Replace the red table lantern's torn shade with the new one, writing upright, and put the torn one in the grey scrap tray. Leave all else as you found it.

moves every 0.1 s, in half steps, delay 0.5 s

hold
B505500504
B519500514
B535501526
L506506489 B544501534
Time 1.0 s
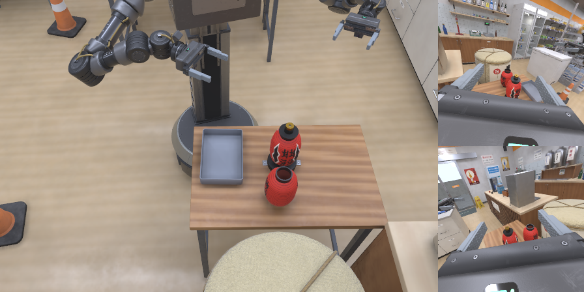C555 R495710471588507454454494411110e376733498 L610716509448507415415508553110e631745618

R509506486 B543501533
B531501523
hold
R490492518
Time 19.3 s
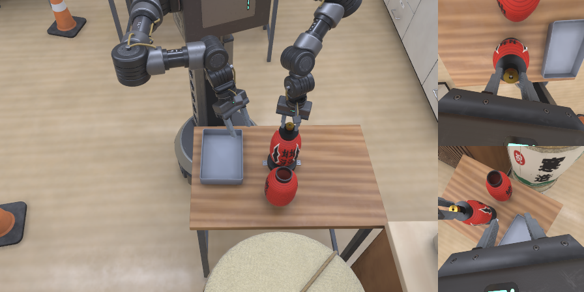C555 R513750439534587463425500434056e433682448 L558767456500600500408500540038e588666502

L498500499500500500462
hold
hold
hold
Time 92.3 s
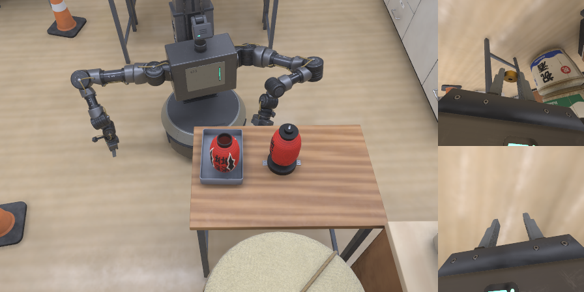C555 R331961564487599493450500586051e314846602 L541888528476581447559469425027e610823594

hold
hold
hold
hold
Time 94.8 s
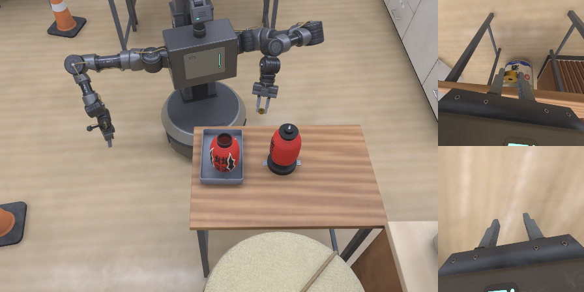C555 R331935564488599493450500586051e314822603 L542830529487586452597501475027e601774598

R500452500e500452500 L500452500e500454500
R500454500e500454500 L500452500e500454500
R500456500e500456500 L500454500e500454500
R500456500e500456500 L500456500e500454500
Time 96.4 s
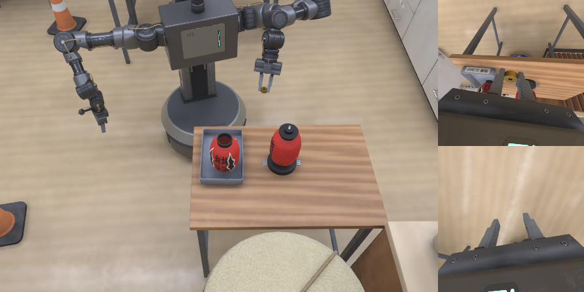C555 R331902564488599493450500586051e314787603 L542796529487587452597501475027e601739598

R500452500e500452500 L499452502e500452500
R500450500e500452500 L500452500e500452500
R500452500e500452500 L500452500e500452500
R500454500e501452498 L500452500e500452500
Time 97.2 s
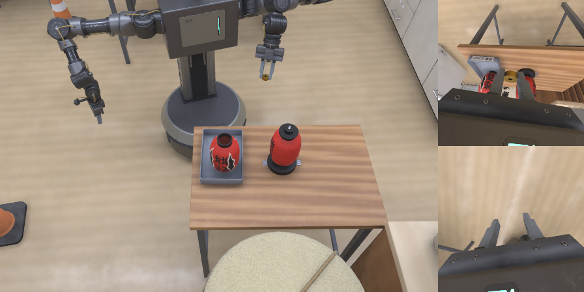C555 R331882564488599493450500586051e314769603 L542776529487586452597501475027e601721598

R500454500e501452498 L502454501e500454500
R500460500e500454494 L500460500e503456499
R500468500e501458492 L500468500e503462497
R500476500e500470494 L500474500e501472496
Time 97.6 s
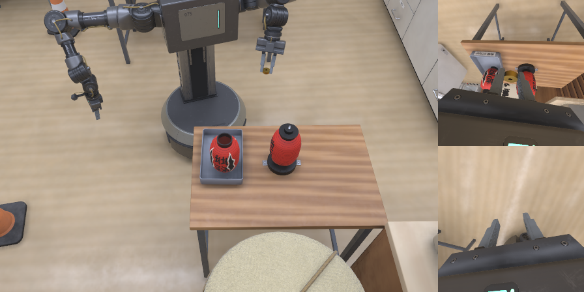C555 R331873564488599493450500586051e314760603 L542767529487586452597501475027e601712598

R500482500e501480498 L501482503e500482500
hold
L500494500
hold
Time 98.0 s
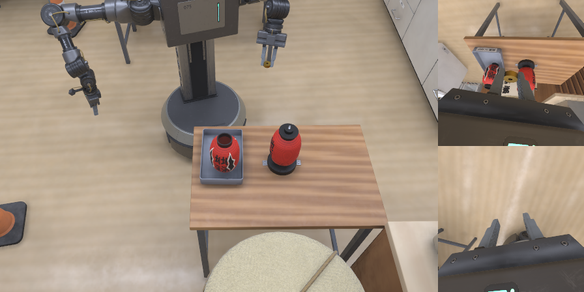C555 R331865564488599493450500586051e314750603 L542760529487586452597501475027e601703598

hold
hold
hold
B504500500
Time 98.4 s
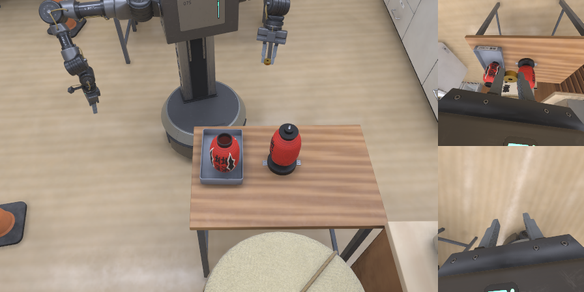C555 R331862564488599493450500586051e314746602 L542756529487586452597501475027e601699598

B514500500
B529500500
B543500500
B554500500
B561500500
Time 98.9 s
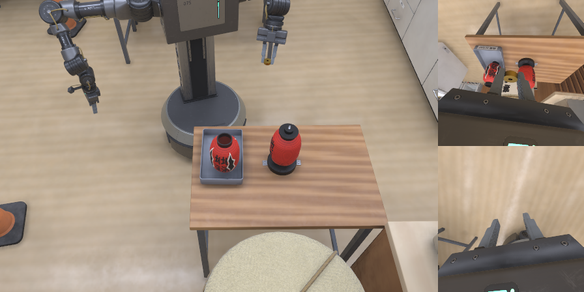C555 R331862564488599493450500586051e314746602 L542756529487586452597501475027e601699598

B564500500
B564500500
B559500500
B552500500
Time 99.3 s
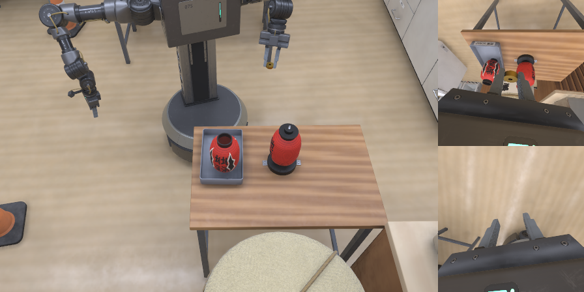C555 R334862554488599493450500586051e317746592 L545756520487586451597500475027e604699588

B541500500
B527500500
B513500500
hold
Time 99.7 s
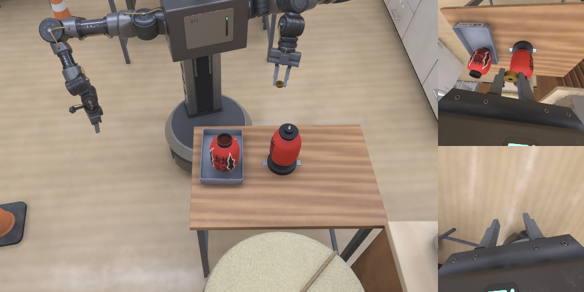C555 R341862529488599493450500586051e324746567 L552756494487587452597501475027e611699563

hold
hold
hold
hold
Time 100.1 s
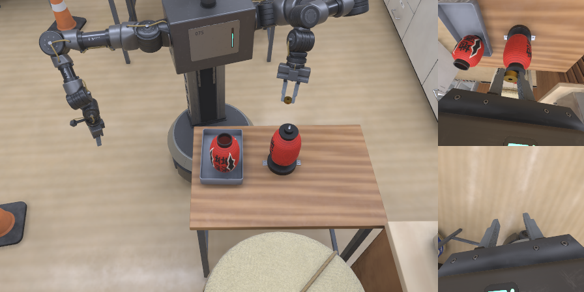C555 R346862513487599493450499586051e329746550 L557757478487587452597501475027e616699546

hold
hold
L500498481
L502500458
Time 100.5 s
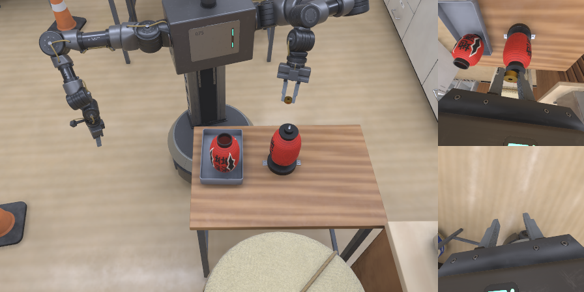C555 R346862512488599493450500586051e329746549 L557756477487586451597501475027e616699546

L503504431
L501508418
L501514418
L501518430
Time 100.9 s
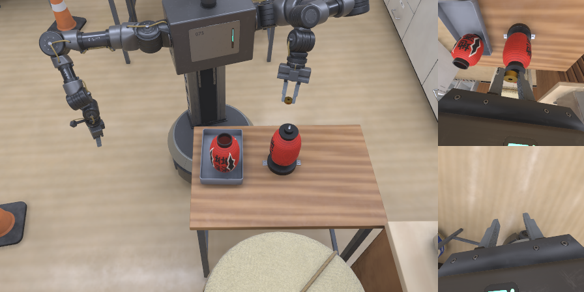C555 R346862511488599493450500586051e329746549 L557756477487586452597501475027e616699546

L503526454498500499500
L502528475
L501520492
Le498498499
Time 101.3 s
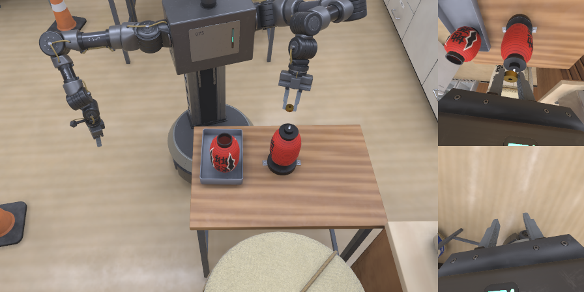C555 R346862511488599493450500586051e329746549 L558757466487587452597501475027e612700539

hold
hold
hold
L502504501
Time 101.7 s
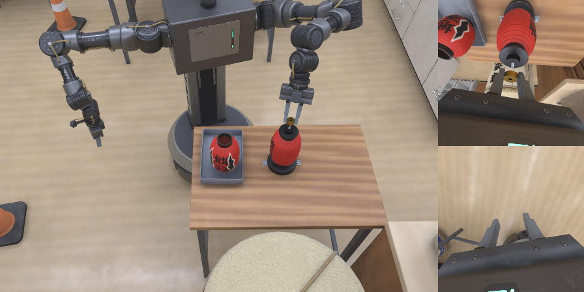C555 R346862511488599493450500586051e329746549 L558761456487587452597501474027e609704533

L502508501
L502514501
L500514500
L500512500
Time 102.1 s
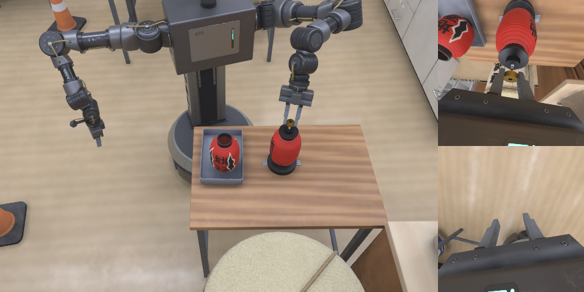C555 R346862511488599493450500586051e329746549 L558762455487586451597500474027e609704533

hold
hold
hold
L500502500
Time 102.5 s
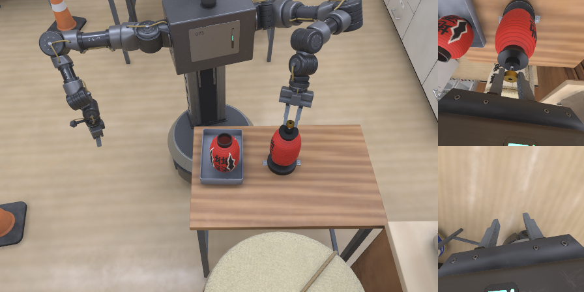C555 R346862511488599493450500586051e329746549 L558764455487586451597500474027e609704533

L500506500500500500513
hold
hold
L500500500
L500502500503500499500
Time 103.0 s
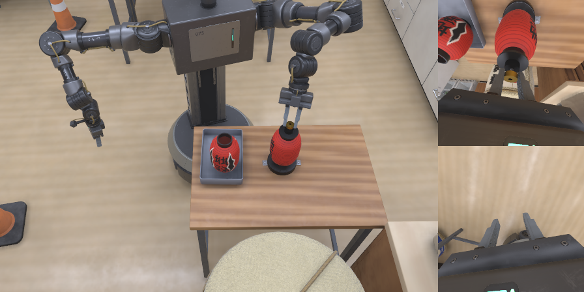C555 R346862511488599493450500586051e329746549 L558765455487586451597500474027e610705533

L502502501510492501500
L499500502520484503500
L499500502526478505500e457472479
L500500500528476503500e446462479
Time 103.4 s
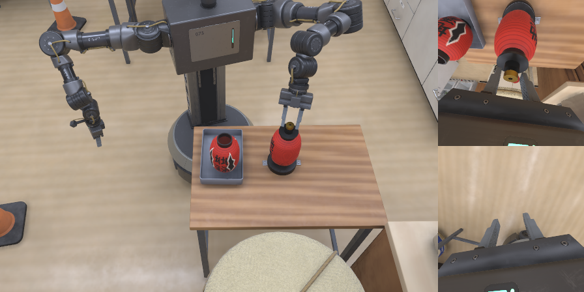C555 R346862511488599493450500586051e329746549 L558766455487586452597500474040e610706533

L500500500529474502500e441460480
L500500500527474501500e438462478
L499500502528474499500e434466477
L502500501528474499500e431470478
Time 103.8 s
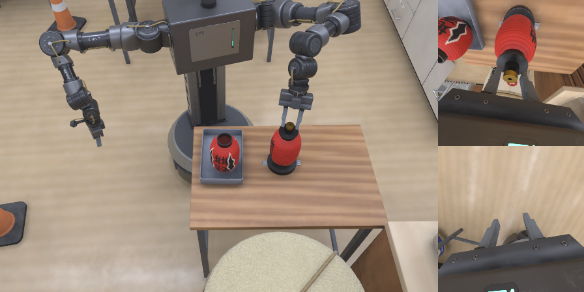C555 R346862511487599493450500586051e329746549 L558766456489590458598503481040e607705531

L501498503526474498500e427472477
L502498501527474496500
L501498503525474494500e419490470
L500498500525476496500
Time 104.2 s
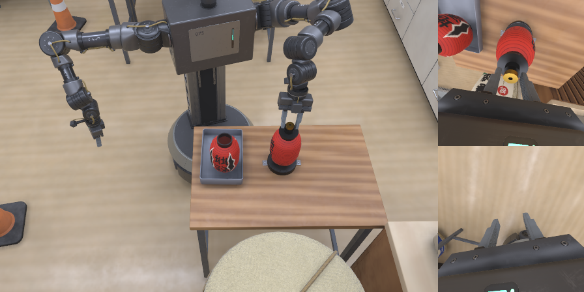C555 R346862511488599493450500586051e329746550 L558766456492596472600507496040e597698527

L500498500516484497500e443496482
hold
hold
L501500503500500500460
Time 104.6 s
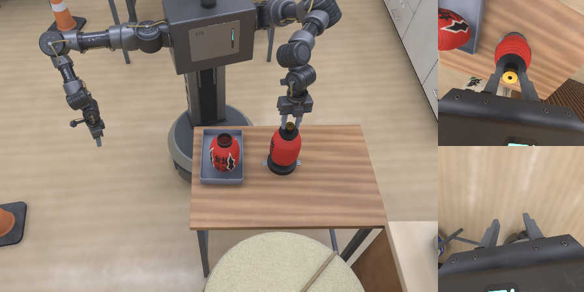C555 R346862511488599493450500586051e329746549 L558766456497599489599505515040e583693522

hold
hold
hold
hold
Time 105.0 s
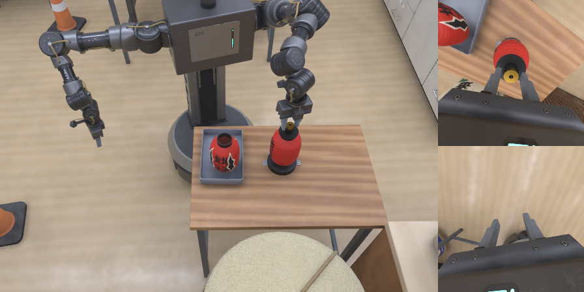C555 R346862511488599493450500586051e329746550 L558766456500600500597500526040e572692518

L500502500
L500504500500508500500
L500504500500546500500
L500504500500590500500
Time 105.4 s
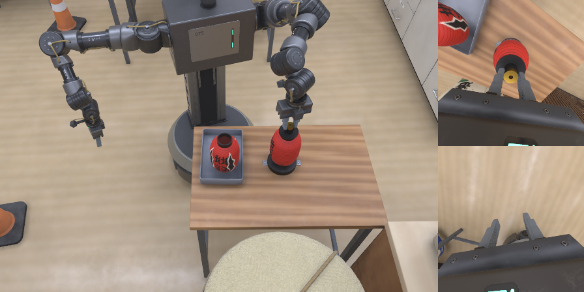C555 R346862511488599493450500586051e329746550 L558766456500600500597500526029e572692518

L500504500500620500500
L500504500498626499500
L500504500500628500500e498492506
L500504500500630500500e503502499
L500504500500630500500e501504496
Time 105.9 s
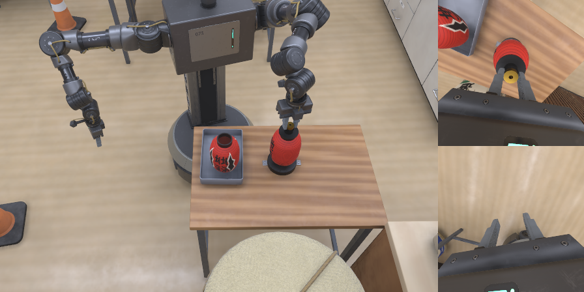C555 R346862511488599493450500586051e329746550 L558766456499600500597501523029e572692518

L499504502500628500500e503504499
L499504502500628500500
L499504502500628500500e500500500
L499504502500630500500e501502498
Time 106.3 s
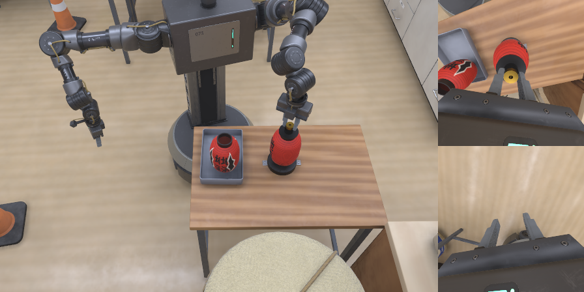C555 R346862511488599493450500586051e329746549 L558766456500600500582500443029e570689520

L499504502500630500500e505506498
L499504502500630500500e503502499
L499504504500628500500
L499502504500628500500e502498501
